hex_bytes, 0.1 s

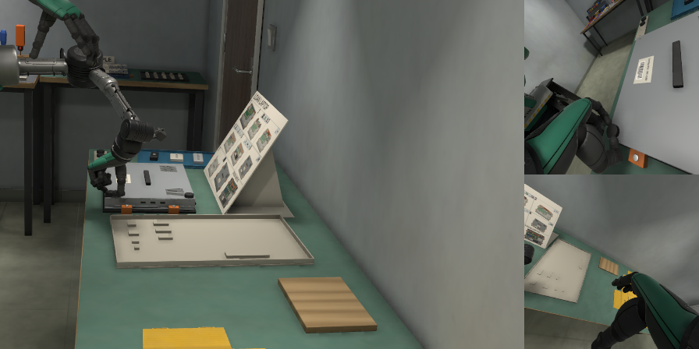R -373 216 1495, 0 100 0, 100 0 -6, 96, tips 15 -12 123, 21 106 124, 4 106 125, -13 107 122, -28 104 102. L -343 618 1855, -1 100 0, 81 0 -59, 12, tips 18 -28 107, 18 -65 108, 7 -45 62, -10 -43 56, -22 -42 51. Base. Camera 658, 2 27 96, 100 -8 0

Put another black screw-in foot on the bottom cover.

8008008008008008000008008008008008008008008008008008008008008008008078097FE8007FF66CD5C8008008007FF7E3802800800800800800800800800800800800800
